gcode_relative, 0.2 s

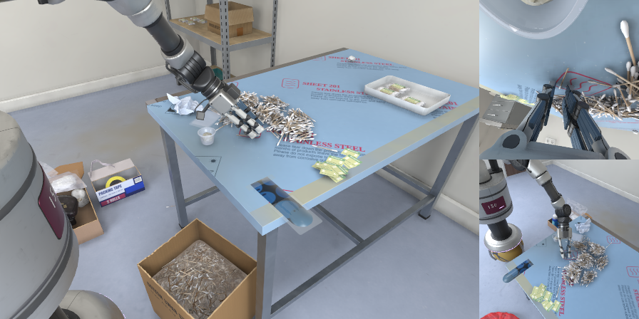R 697 139 681, 55 -40 -73, 59 81 0, 22. Camera 223 -502 1157, 44 67 -60, 83 -56 -2

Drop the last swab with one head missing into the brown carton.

G4 P0
